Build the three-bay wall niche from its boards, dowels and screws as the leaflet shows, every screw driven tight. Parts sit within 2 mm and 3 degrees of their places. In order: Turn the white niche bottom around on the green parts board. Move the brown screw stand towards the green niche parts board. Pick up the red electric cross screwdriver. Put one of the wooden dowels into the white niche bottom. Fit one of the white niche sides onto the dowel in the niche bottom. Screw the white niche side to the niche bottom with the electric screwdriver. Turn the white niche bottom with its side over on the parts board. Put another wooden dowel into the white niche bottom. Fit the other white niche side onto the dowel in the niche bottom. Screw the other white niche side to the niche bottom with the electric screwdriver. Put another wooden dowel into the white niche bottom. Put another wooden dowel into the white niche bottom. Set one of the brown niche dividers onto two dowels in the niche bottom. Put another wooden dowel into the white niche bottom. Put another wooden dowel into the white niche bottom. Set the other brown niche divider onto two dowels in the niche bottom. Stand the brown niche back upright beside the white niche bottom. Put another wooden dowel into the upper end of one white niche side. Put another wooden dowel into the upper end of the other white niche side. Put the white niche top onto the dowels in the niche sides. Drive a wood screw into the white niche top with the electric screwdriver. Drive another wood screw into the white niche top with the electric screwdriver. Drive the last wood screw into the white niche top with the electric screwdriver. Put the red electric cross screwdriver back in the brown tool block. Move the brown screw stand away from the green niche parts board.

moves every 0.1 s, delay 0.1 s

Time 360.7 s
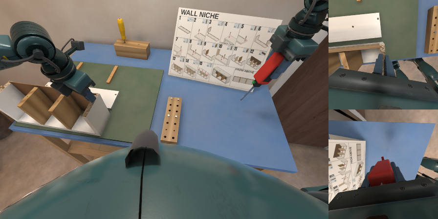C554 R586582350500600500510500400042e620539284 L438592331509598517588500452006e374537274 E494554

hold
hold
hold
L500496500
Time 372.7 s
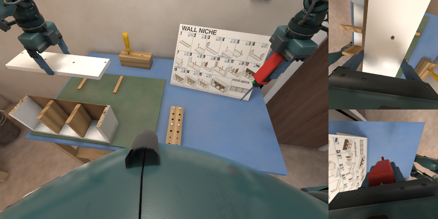C554 R586582350499600500510500400042e620539283 L400587368500600500517500599100e391535293 E494554

B500523493
B500525493
B500527493
B500529492
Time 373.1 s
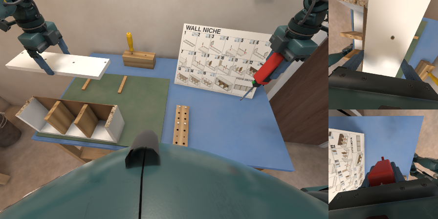C554 R586582350499600500510500400042e620539283 L400587368500600500517500599100e391535293 E494554

B500531490
B499533490
B499535490
B500536490
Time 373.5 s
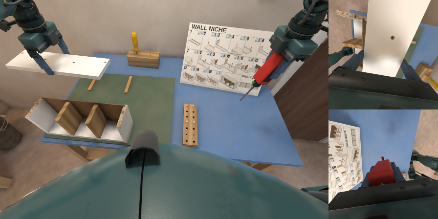C554 R586582350499600500510500400042e620539283 L400587368500600500517500599100e391535293 E494554

B500537489
B500538489
B500539489
L500498499 B500539489
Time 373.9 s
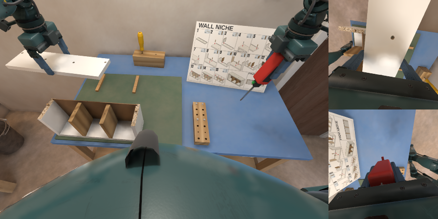C554 R586582350499600500510500400042e620539283 L400587368500600500517500599100e391535293 E494554

B500539488
B500540488
B499540488
B499540489
